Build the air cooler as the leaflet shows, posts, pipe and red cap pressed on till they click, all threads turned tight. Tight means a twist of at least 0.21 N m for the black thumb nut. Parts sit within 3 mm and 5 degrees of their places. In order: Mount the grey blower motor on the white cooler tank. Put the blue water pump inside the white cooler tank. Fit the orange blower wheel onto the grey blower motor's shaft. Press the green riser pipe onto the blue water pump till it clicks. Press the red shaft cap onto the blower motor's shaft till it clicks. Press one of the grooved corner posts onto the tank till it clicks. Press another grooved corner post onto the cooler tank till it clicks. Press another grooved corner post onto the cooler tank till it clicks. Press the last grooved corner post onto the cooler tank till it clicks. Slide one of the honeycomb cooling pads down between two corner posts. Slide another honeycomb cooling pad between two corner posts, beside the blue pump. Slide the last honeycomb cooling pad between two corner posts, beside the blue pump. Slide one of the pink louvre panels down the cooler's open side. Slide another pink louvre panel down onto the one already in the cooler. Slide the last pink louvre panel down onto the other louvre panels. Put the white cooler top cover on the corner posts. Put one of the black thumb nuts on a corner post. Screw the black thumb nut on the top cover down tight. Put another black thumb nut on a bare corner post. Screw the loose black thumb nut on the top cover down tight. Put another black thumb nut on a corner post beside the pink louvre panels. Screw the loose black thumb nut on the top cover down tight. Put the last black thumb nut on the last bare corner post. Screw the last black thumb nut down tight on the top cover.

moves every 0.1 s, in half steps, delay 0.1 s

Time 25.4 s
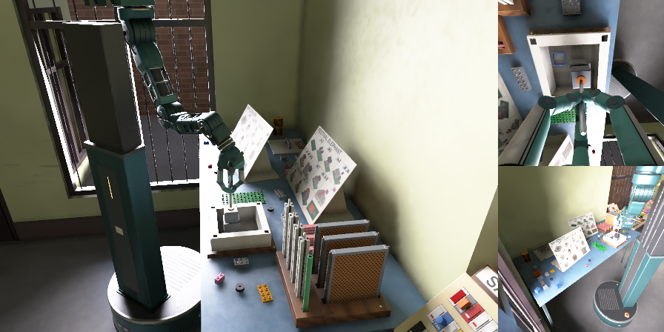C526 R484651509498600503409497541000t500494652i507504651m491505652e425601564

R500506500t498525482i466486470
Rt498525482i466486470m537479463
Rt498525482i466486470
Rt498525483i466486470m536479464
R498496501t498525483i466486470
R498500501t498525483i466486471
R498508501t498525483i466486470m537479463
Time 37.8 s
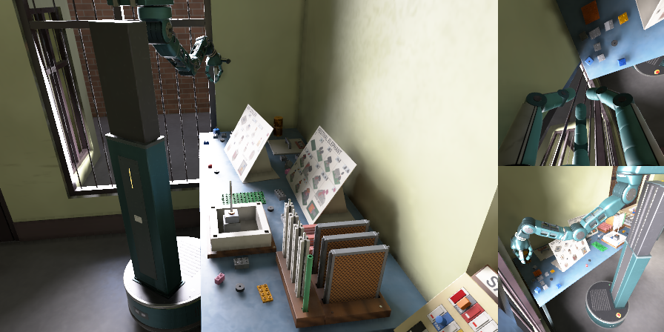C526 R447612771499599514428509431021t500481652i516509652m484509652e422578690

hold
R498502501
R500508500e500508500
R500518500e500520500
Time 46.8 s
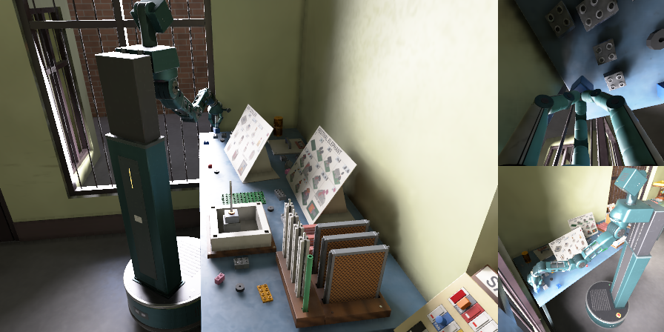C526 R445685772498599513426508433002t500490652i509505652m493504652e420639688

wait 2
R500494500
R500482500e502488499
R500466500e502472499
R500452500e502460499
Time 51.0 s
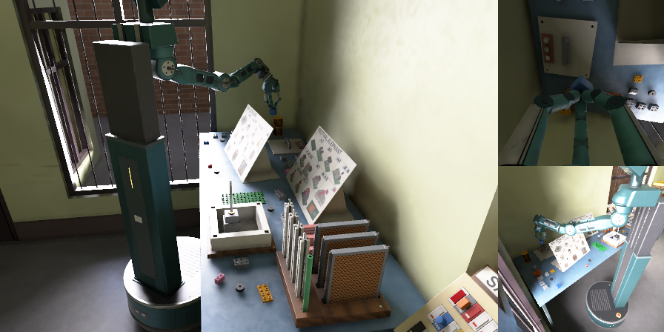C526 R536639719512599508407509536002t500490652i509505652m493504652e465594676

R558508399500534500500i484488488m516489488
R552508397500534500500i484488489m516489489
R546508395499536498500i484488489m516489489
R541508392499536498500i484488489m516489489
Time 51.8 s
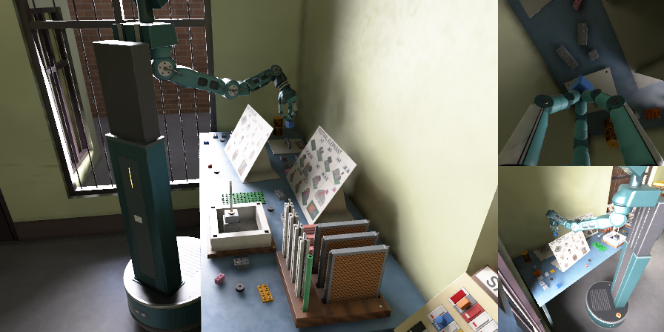C526 R554643674515599501436508577002t500490652i509505652m493504652e476600657

R511508385498536501500i484487489m516489489
R506506386498536501500i484487489m516489489
R499508386500536500500i484487488m516489488
R494508385499536498500i484487488m516489488
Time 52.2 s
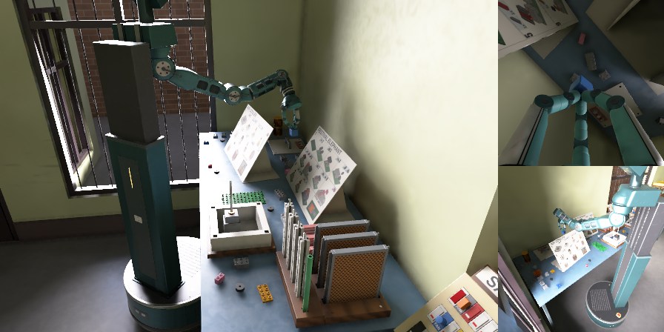C526 R555644650514599498458508591002t500490652i509505652m493504652e479604646

R486510385498536501500i484487488m516489488
R479508384498536501500i485487488m516489488
R473508386500536500500i485487489m515489489
R465508389500538500500i485487489m515489489
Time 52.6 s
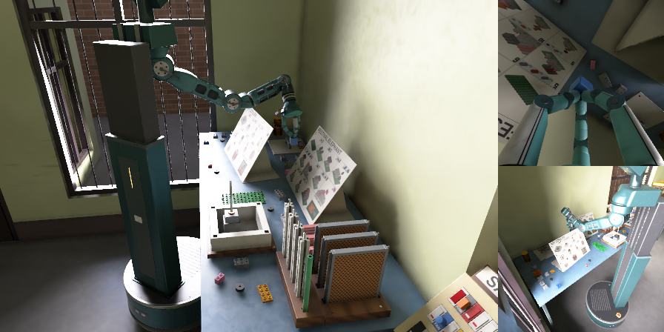C526 R551647626513599494483508598002t500490652i508505652m493504652e478610635

R460508392500538500500i485487489m515489489
R456510397498536501500i485487489m515489489
R453510404498534501500i485487489m515489489
R456508419498530501500i485487489m515489489
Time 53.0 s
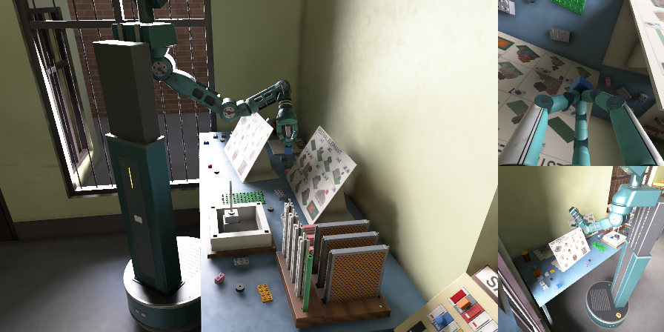C526 R542649604511599491509508599002t500490652i508505652m493504652e475616624

R462506439500524500500i485487489m515489489
R478502467500514500500i485487489m515489489
R492500488i485486489m515488489
Ri485486489m515488489
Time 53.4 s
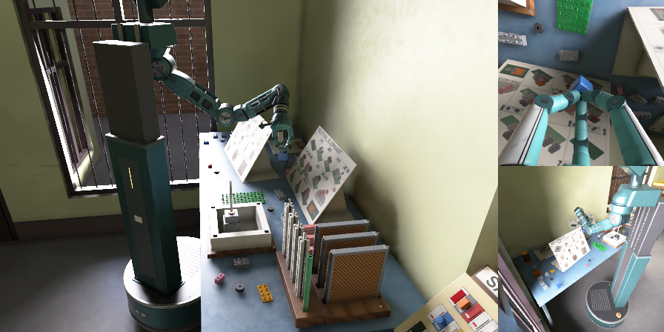C526 R537649596510599490521508598002t500490652i508505652m493504652e473619620

R501498502498500501500i485486489m515488489
Rt500515491i485486488m515488489
Ri485486488m515488489
Ri485486488m515488489
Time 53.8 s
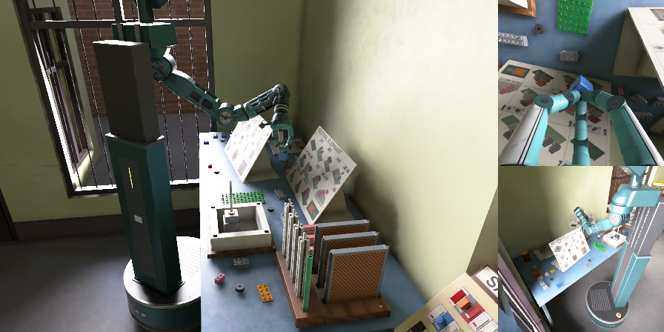C526 R537649596510599489521509597002t500490652i509505652m493504652e474618620

Ri485486489m515488489 B502500495
Ri485486489m515488489 B504500486
Ri485486488m515488489 B508500475
R500500500i485486488m515488489 B511500465
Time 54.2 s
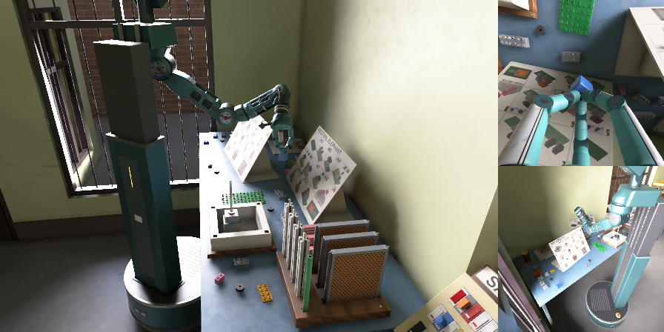C526 R537649592509599489524509597002t500490652i509505652m493504652e475618619

Ri485486488m515488489 B514499456
Ri485486488m515488489 B516499447
R501500497i485486488m515488489 B518499440
Ri485486488m514488489 B521499433
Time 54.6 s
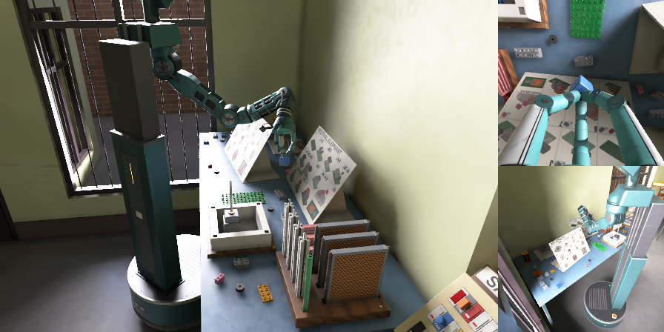C526 R538649577508599487538509592002t500490652i508505652m493504652e480618613

Ri485486488m514488489 B523498427
R500500500i485486488m514488489 B524498422
Ri486486488m514488489 B525498419
Ri486486488m514488489 B526498418
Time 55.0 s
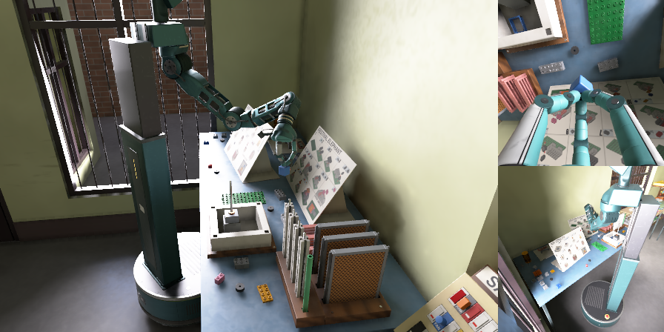C526 R534649554505599486557509582002t500490652i508505652m493504652e485618602

Ri486486489m514488490 B527498416
Ri486486489m514488490 B526498416
Ri486486489m514488489 B526498416
Ri486486489m514488489 B525498419
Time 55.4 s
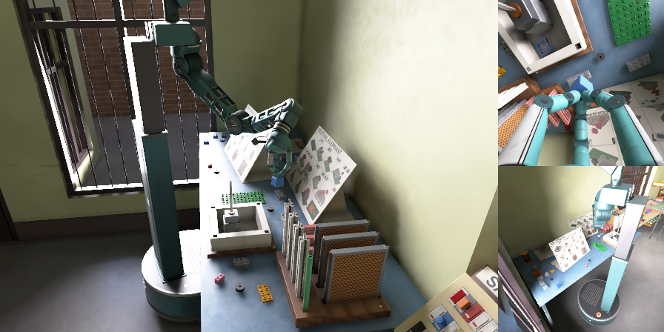C526 R525649531501599485575509565002t500490652i509505652m493504652e489618589

Ri486486489m514488489 B524498424
Ri486486489m514488489 B522498430
Ri486486489m514488489 B520498436
Ri486486489m514488489 B518499443
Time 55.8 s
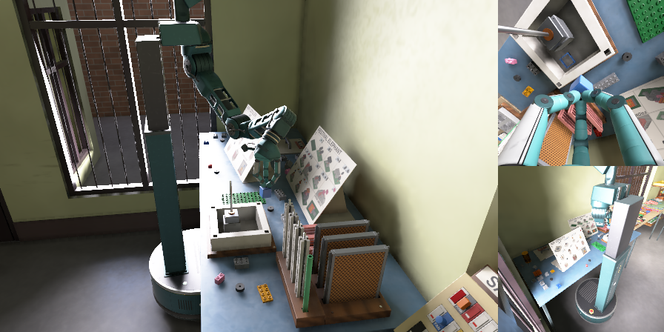C526 R512649514498599486587509548002t500490652i509505652m493504652e489618578

Ri486486489m514488490 B516499451
Ri486486489m514488490 B513499459
R501498502i486486489m514488490 B509499468
Ri486486489m514488489 B506499479
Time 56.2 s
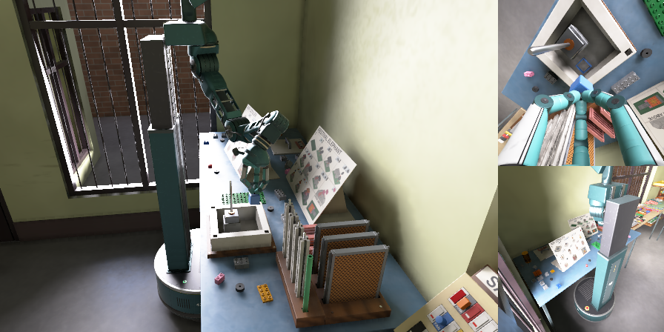C526 R504649505496599486592509537002t500490651i509505652m493504652e489618571

Ri486486489m514488489 B503499489
R501498502i486486489m514488489
Ri486486489m514488490
R501500502i486486489m514488490
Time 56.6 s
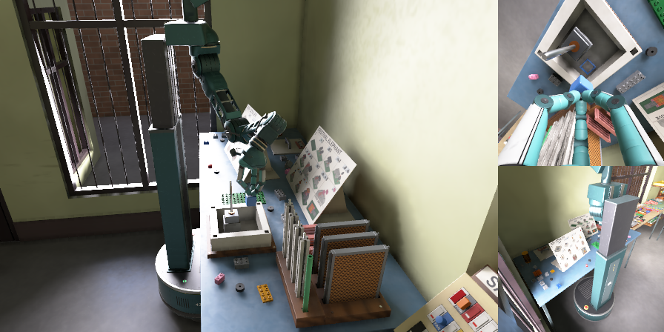C526 R502649504496599486593509536002t500490652i509505652m493504652e489618570

Ri486486489m514488490
Ri486486489m514488489
Rt501515491i486486489m514488489
Rt501515491i486485489m514488489
Rt501515491i486485489m514488490
Rt501515491i486485489m514488490
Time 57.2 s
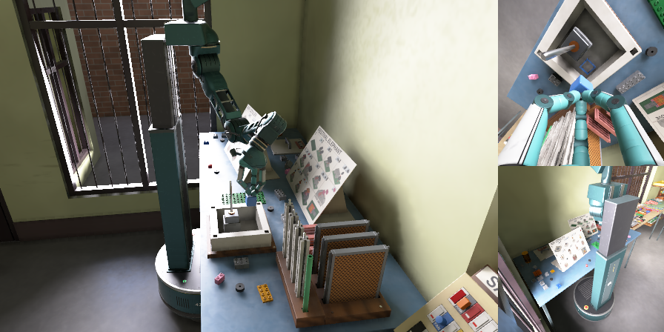C526 R502649504496599486593509535002t500490651i509505652m493504652e488618570

Rt501515491i486485489m514488490
R500506500t501515491i486485489m514488490 B500500500
R500530500t501515491i486485489m514488489
R501558502t501515491i486485489m514488489
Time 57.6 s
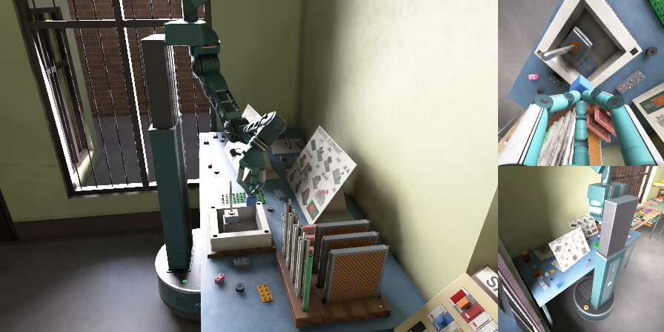C526 R502650504496599486593509535002t500490651i509505652m493504652e488619571

R501576502t501515491i486485489m514488489
R501580502502500499500t501515491i486485489m513488490
R501570502t501515491i486485489m513488490
R498554501t501515491i486485489m513488490
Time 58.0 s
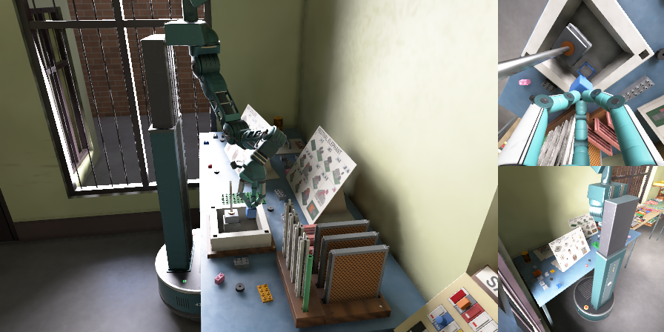C526 R503666504496599487593508535002t500490651i509505652m493504652e487622573

R500530500t501515491i486485489m513488490
Rt501515491i486485489m513488490
Rt501515491i486485489m513488490
Rt501515491i486485489m513488490
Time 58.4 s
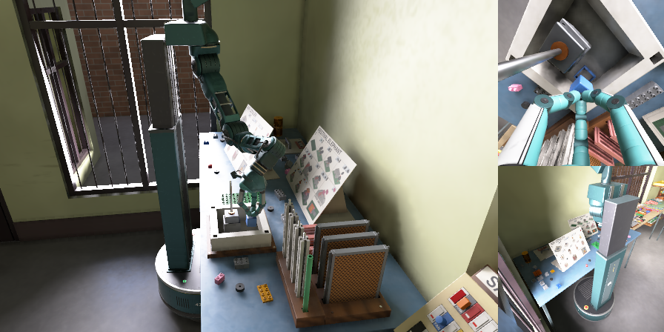C526 R503671504497599487593508535002t500490651i509505652m493504652e486623573

Rt501515491i486485489m513488490
Rt501515491i486485489m513488490
Rt501515491i487485489m513488490
Rt501515491i487485489m513488490
Rt501515491i487485489m513488490
Rt501515491i487485489m513488490
R500504500t501515491i487485489m513488490
R501520502500502500500t501515491i487485489m513488490
R504536502t501515491i487485489m513488490
R506540501500504500500t501515491i487485489m513488490
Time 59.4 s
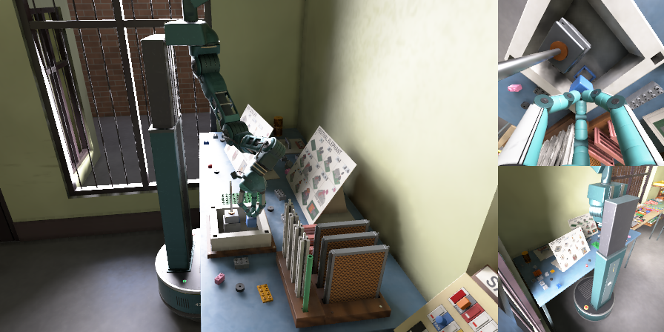C526 R503674504496599487593508535002t500490651i509505652m493504652e486623574

R504536499t501515491i487485489m513488490
R503528501t501515491i487485489m513488490
R500522500t501515491i487485489m513488490
R500516500t501515491i487485489m513489490
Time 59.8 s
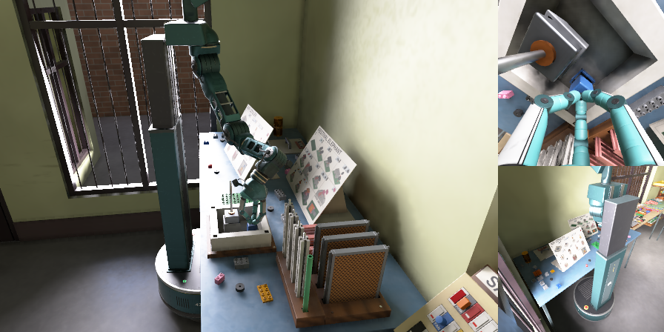C526 R503681504496599487594508533002t500490651i509505652m493504652e487622573

R500510500t501515491i487485489m513489490
R500506500t501515491i487485489m513489490
R500506500t501515491i487485489m513488490
R500506500t501515491i487485489m513488490
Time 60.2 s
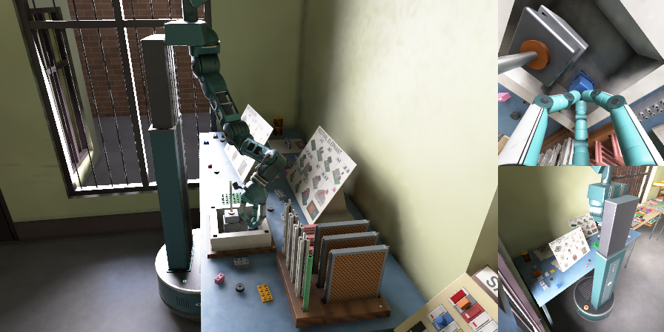C526 R503684504496599487594508533002t500490651i509505652m493504652e487622573

R500506500t501515491i487485489m513488490
Rt501515491i487485489m513488490
Rt501515491i487485489m513488490
Rt501515491i487485489m513488490
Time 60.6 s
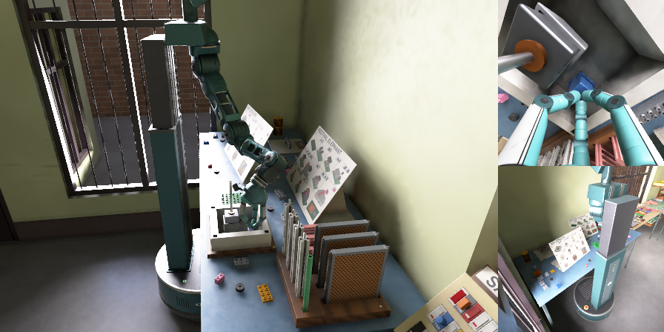C526 R503685504496599487594508533002t500490651i509505652m493504652e487622573

Rt501515491i487485489m513488490
Rt501515491i487485489m513488490
R501504502t501515491i487485489m513488490
R501508502t501515491i487485489m513488490
R500510500t501515491i487485489m513488490
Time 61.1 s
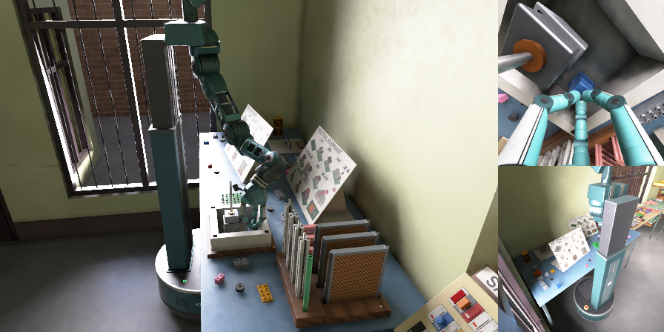C526 R503685504496599487594508533002t500490651i509505652m493504652e487622573

R500508500t501515491i487485489m513489490
Rt501515491i487485489m512489490
Rt501515491i487485490m512489491
Rt501515491i487485490m512489491
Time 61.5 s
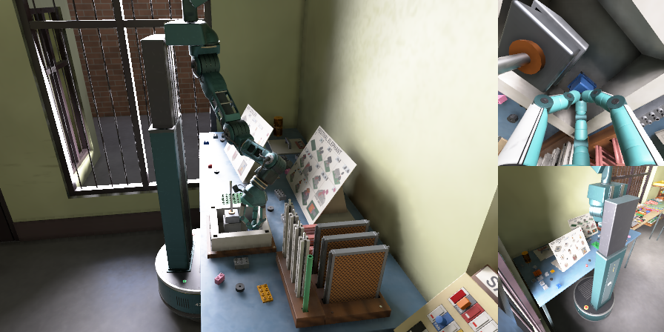C526 R503686504496599487594508533002t500490651i508505651m493504652e487622573

Rt501515491i488485490m512489491
Rt501511494i490491493m509492494
Rt500503498i497497498m503498498
Rt500499500i501500500m499500500
R501500502t500499500i501501500m499501500
Rt500499500i502501500m498501500
